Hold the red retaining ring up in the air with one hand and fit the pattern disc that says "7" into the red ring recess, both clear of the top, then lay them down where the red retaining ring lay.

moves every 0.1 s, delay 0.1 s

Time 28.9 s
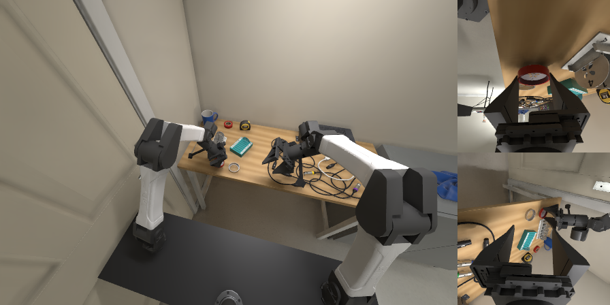C551 R541637340433570525430429511075 L487677375553585502488505599061

R508494491 L495517499
R505495494
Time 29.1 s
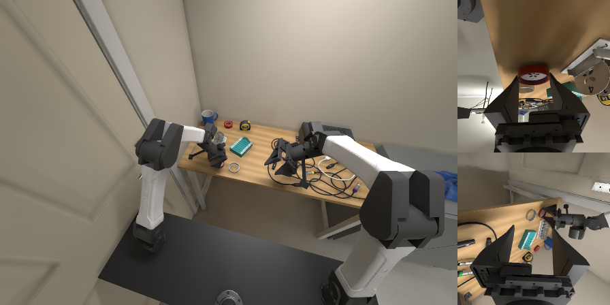C551 R543636339433570525430430511075 L486679375553585502488505599061

hold
hold
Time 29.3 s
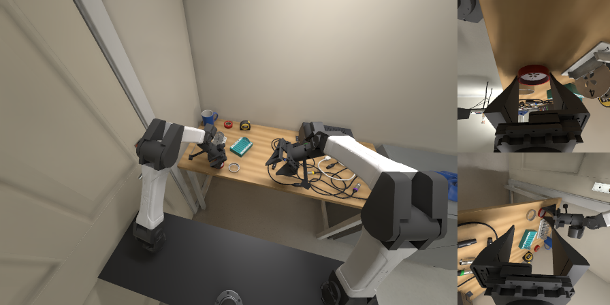C551 R544636338433570526430430511075 L486680375553585502487505599061

hold
L496508499499499501514
hold
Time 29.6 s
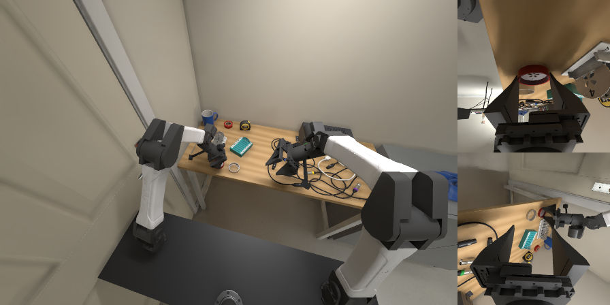C551 R544636338434570525430430511075 L486680375553585502487505599061

hold
hold
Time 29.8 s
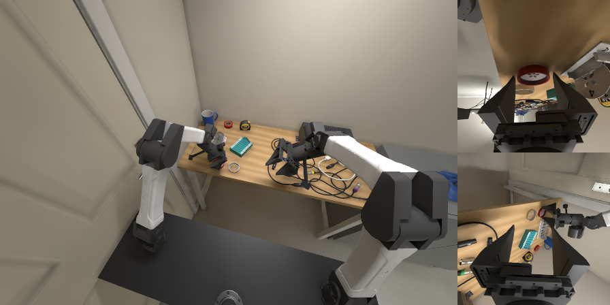C551 R544636338434570525430430511075 L486680375553585502487505599075

L497505499
L497500499
L498490499
L500475500500500500500
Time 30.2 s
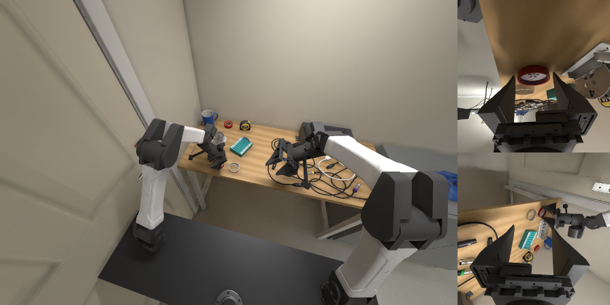C551 R544636338434570525430430511075 L486680375553585502487505599075

L502457500
L504440500
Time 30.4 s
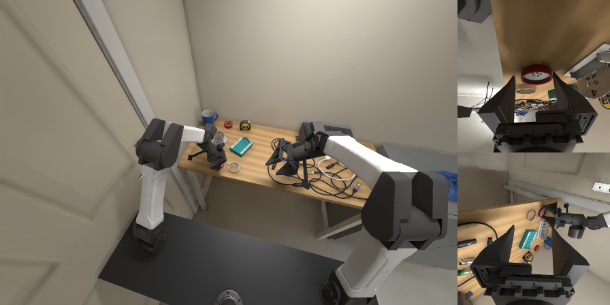C551 R544636338434570525430430511075 L486678373552586500488508599075

L505437499
L506447497
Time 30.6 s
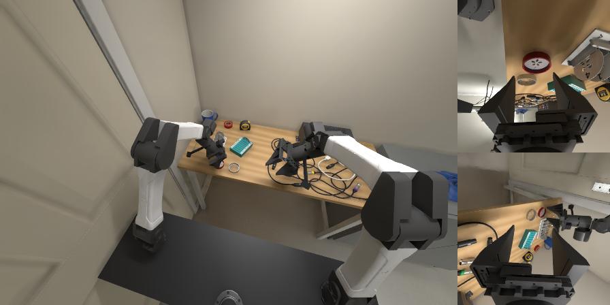C551 R544636338434570525430430511075 L486669373552585500487507599075

L505465496
L503480496
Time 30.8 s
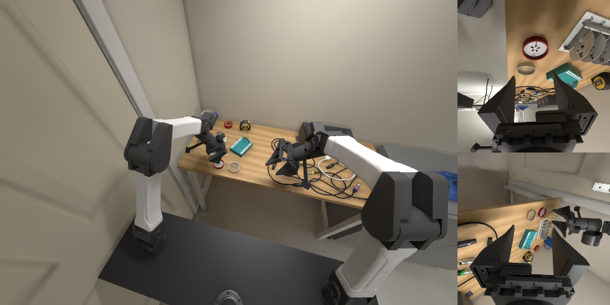C551 R544636338434570525430430511075 L487661373553585502487506599075

hold
hold
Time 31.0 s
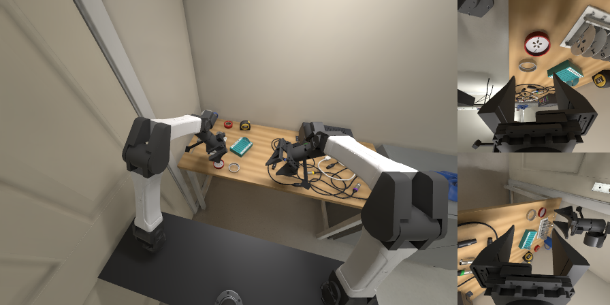C551 R544636338434570525430430511075 L487659372553585501488506599075

hold
hold
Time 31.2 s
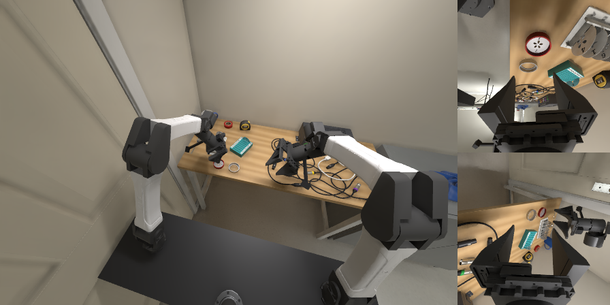C551 R544636338434570525430430511075 L487659371553585501488507599075

hold
hold
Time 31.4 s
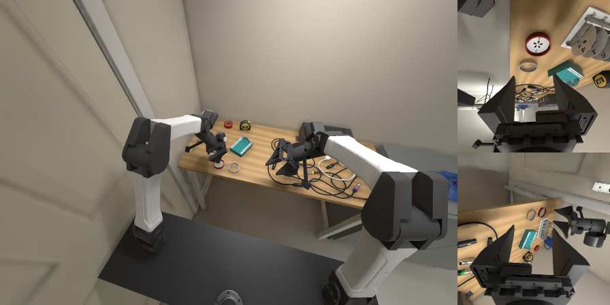C551 R544636338434570525430430511075 L487659371553585501488507599075

hold
hold
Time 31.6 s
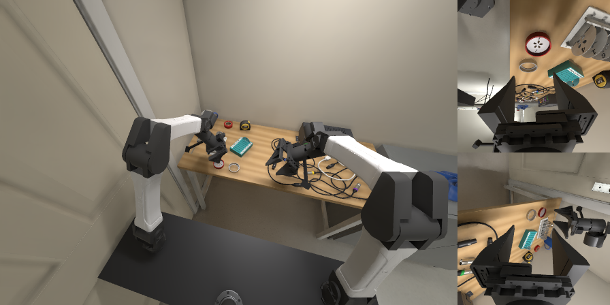C551 R544636338434570525430430511075 L487659371553585501488507599075

hold
hold
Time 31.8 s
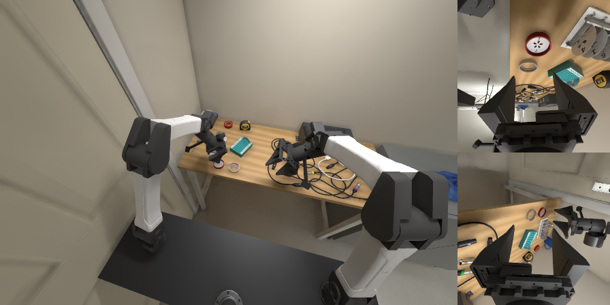C551 R544636338434570525430430511075 L487659371553585501488507599075

done
